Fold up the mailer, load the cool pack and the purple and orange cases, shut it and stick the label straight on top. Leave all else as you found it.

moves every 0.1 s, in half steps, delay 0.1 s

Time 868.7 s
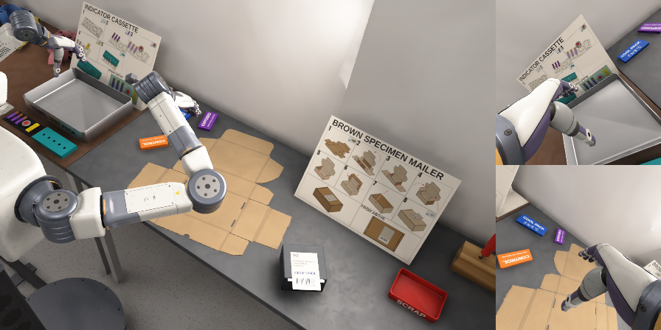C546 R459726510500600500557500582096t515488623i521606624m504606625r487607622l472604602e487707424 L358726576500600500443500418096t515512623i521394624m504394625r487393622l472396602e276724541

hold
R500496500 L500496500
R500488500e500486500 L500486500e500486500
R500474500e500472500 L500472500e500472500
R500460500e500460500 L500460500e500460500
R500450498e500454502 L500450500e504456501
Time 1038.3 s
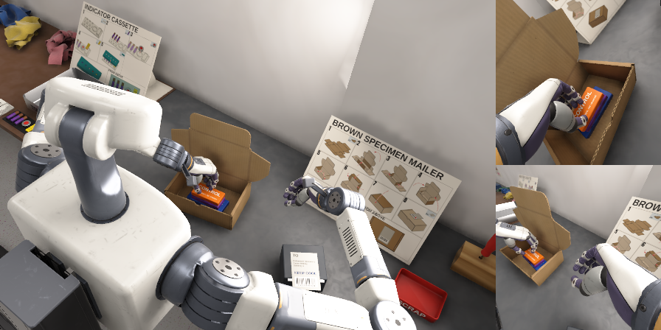C546 R542738447439579509513499599015t515534623i521563625m504565625r488564621l472567610e576700336 L482765473500600500415500447022t515472624i521435626m504434625r488435622l472433609e383695481

R487506602503508519500 Lt501489497i500506498m500503499
R514504600502506509500 Li500505498
R527502598 Lt501494498i500502499
R519500587500500500500e477494585 Lt500502501i500498501m500500501
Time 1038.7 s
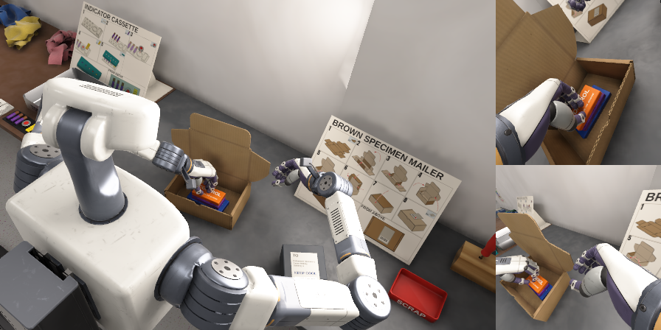C546 R537739468427567514519500598020t515530624i521564625m504565625r488564621l472567610e571708355 L482766473500600500415500447008t516462622i521442623m504438624r488435622l472433609e383696480

R499500570 Lt499505502i500496502m500498502
R473500551 Lt499506502i500495502
R456502534 Lt499506502
R467502518 Lt499506502i500495502
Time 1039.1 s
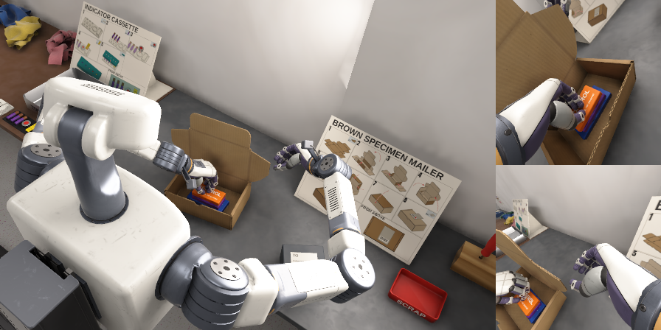C546 R538739482427567514518500598020t515530624i521564625m504565625r488564621l472567610e566708370 L482766473501600500415501447006t516462622i521442623m504439624r488435622l472433609e383696480

Lt499506502m500497501
R500500502 Lt499506502
Lt500506502i500495501
hold
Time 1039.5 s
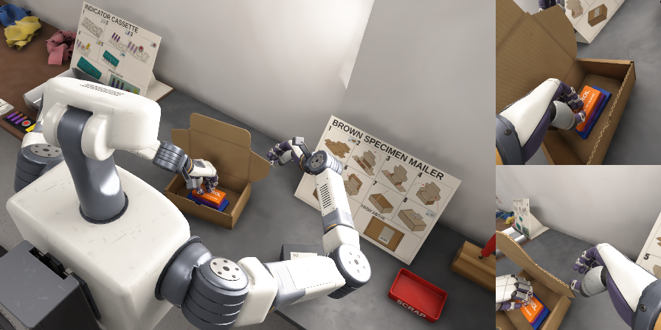C546 R533739484427567514519500598020t515530624i521564625m504565625r488564621l472567610e565708372 L482766473501600500415501447009t515464623i521441624m504438624r488435622l472433609e383696480

hold
Lt500506501
R501502504
hold
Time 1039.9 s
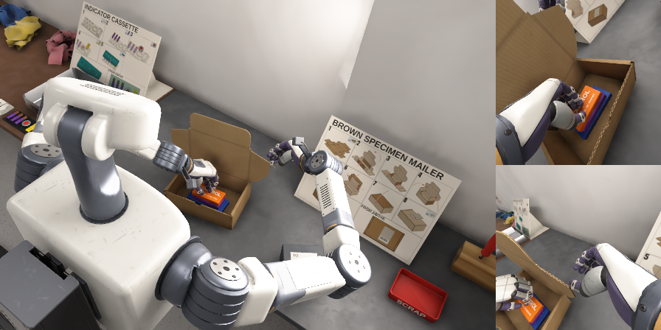C546 R533739484427567514519500598020t515530624i521564625m504565625r488564621l472567610e565708372 L483766473501600500415501447011t516464623i521439624m504437625r488435622l472433609e383696480

hold
hold
R495502486t500494500i500506500m500506500r500506500l501505500 Lt500504501
R489502468t500482500i500518500m500514500r500515501l500516500
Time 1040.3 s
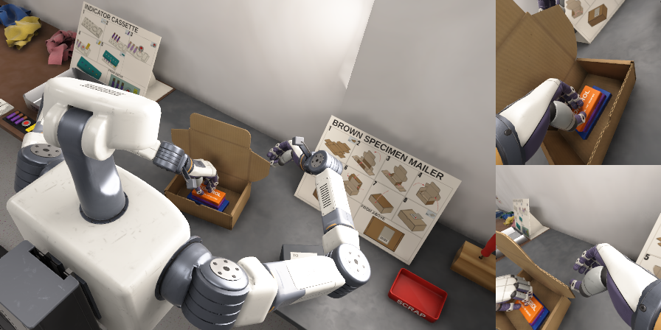C546 R533739485427567514519500598020t515529624i521564625m504565625r488565621l472567610e565708372 L483766473501600500415501447012t516465623i521439624m504437624r488435622l472433609e383696480

R481504460500502502500t500481500i500519500m500519500l499519500
R477504461t500482499r500512500l500514499
R468504469500504500500t501486499r500508500
R460502478500508500500t501488499e512494476 Lt500503501
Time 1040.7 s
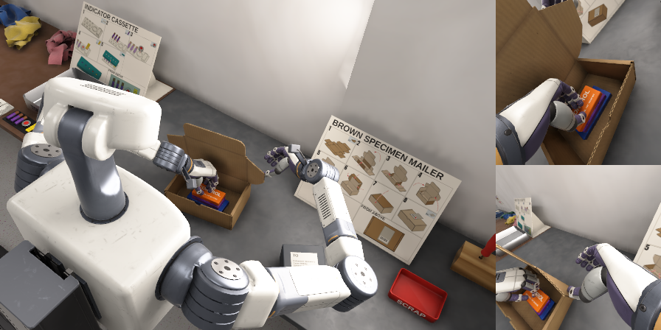C546 R530740477427567515520500598056t514513624i521583625m504583625r488580622l472586609e567709365 L483766473501600500415501447013t515466623i521439624m504437624r488435622l472433609e383696480

R453502488498514501500t502491500r500503500e510490486 Lt500502501i500498501
R452500500498518501500t503493500e505492495
R453498513500522500500t504496500e498498508
R457498522500522500500t504498500
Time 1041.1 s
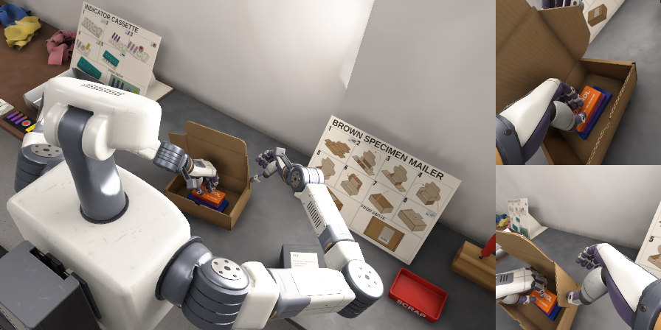C546 R521740475429567522530501595065t513504624i521584625m504584625r488585622l472587609e569708361 L483766473501600500415501447013t515466623i520439624m504437625r488435622l472433609e383696480

R461498531500522500500t504500501 Lt500503501
R468498537500524500500t503502501
R475498541500524500500t502504501
R482498545500524500500t502505500 Lt500504501i500497501
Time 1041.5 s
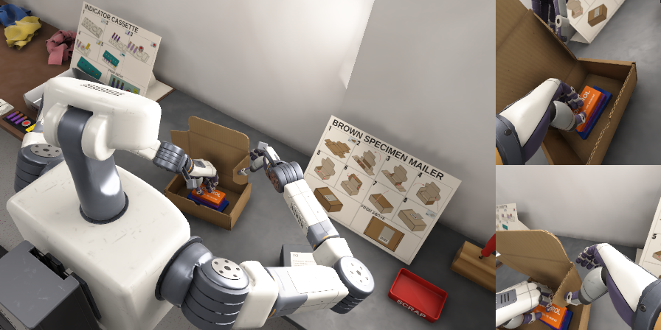C546 R515739481433567532544500590066t516503624i521584625m504584625r488585622l472587609e566711365 L483766473501600500415501447013t515466623i520439624m504437625r488435622l472433609e383696480

R492500548500522500500t502505500
R498502549500520500500t501505500
R506502551500518500500t501505500
R508504543500514500500
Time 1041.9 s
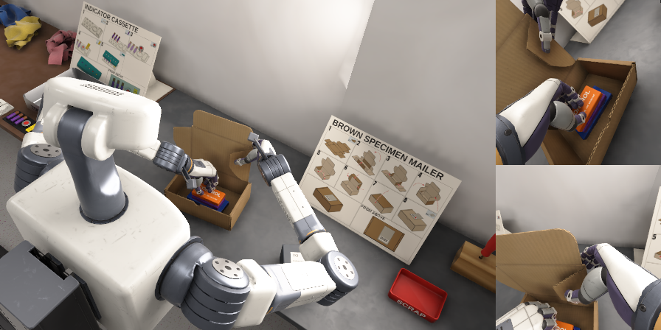C546 R513739490438567541556500583062t516507624i521584625m504584625r488585622l472587609e560716372 L483766473501600500415501447013t515466623i520439624m504437625r488435622l472433609e383696480

R502504507500510500500t501504501
R494504466t501504501e510512469
R494502441
R500502436
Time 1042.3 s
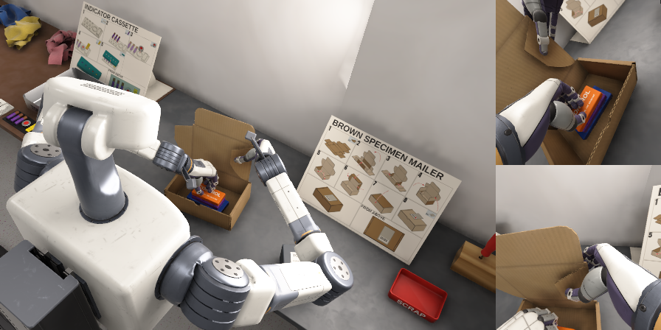C546 R513739489441567545560500580059t516510625i521584625m504584625r488585622l472587609e558718372 L483766473501600500415501447013t515466623i520439625m504437625r488435622l472433609e383696480

R513504439500498500500
R526502445500496500500t499501499
R536502447500492500500
R537502452500486500500t499498499
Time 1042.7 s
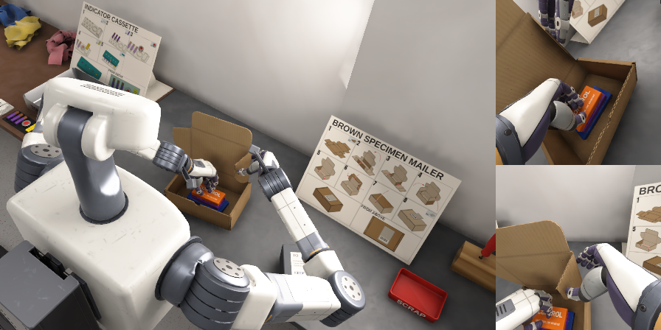C546 R516739476440567544559500580057t516512625i521584625m504584625r488585622l472587609e563719361 L483766473501600500415501447013t515466623i520439625m504437625r488435622l472433609e383696480

R525502467
R511500488
hold
hold
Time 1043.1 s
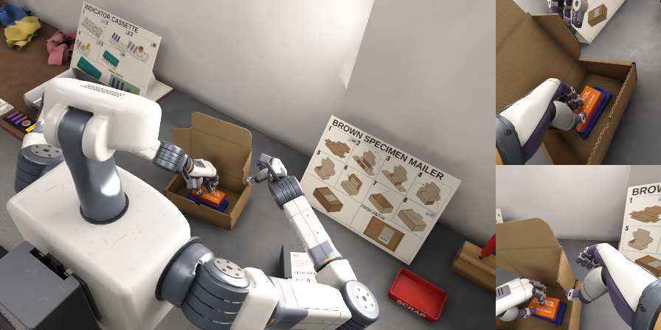C546 R520739470438567541555500584059t515510624i521584625m504584625r488585622l472587609e567715353 L483766473501600500415501447013t515466623i520439624m504437625r488435622l472433609e383696480

hold
hold
R492516475496496501500t500506500i500495500m500495500r500495500l500494500e508492484 L496474501500502502500
R484530449490492500500 L491440504498504501500
R480538431488490497500i500495500m500495500r500495500l500495500 L479416509495502497500t500503500
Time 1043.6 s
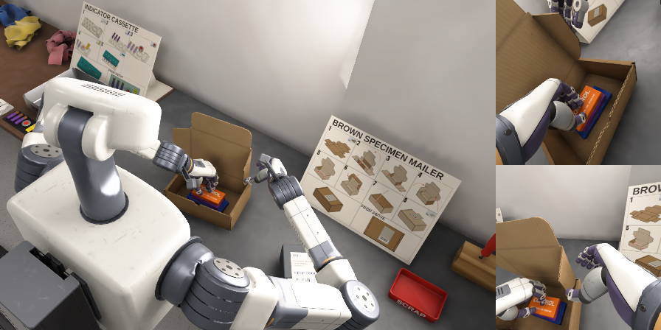C546 R520740469438567540554501584058t515511624i521583625m504584625r488584622l472586609e568714352 L482765473500600500415500447016t515468624i521437625m504436625r488435622l472433609e383695480

R478538433488490497500t499500500i500499500m500499500r500496500l500497500 L456422512490496491500t500502500
R476544449490492498500t500508500i500496500m500498500 L420440523481490485500
R474548473t500502500i500497500m500497500 L392456535470484480500
R470556495496498499500t501511499i500494499m500496499 L377468545463480474500
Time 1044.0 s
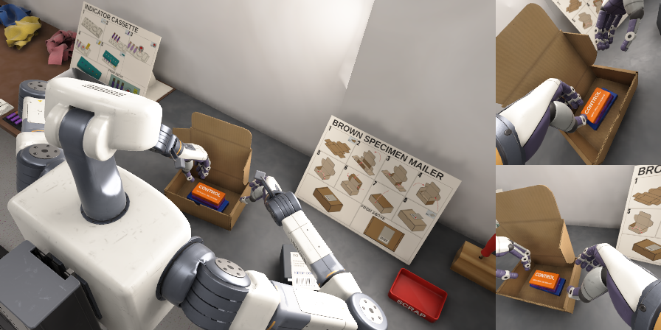C546 R516748456436571531549506587048t515516624i521579625m504579625r488578622l472579609e569714345 L474750475506600493416501445020t515471624i521436625m504436625r488435622l472433609e369686478

R471556507t500499500i500500501m500499500 L383472549462478472500
R482540508t500498500i500501500m500499500 L406476553464478470500
Rt499495501 L435482554468480471500
L451488554472482472500
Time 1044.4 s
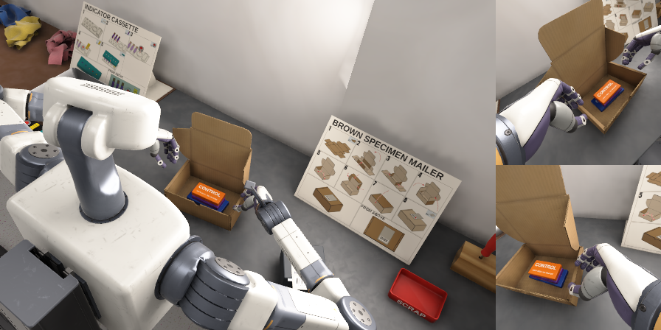C546 R511758456436572529548508587041t515520624i521576626m504577625r488577622l472579609e565720345 L452744484526592471425501434020t515471624i521436625m504436625r488435622l472433609e344676462

R502500500 L459492556474482473500
L465492557474482473500
L473492559476484473500
L486494571479486476500
